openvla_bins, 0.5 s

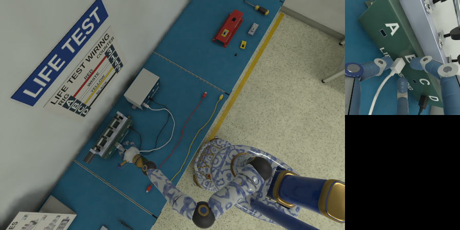R -299 182 1066, -73 -33 60, 24 -94 -23, 33, tips 0 -26 146, 19 11 145, -22 13 146. Base. Camera 1139, 0 -23 -97

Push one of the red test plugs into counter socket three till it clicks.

213 89 126 127 141 185 64 128 128 128 129 129 128 129 128 129 128 128 128
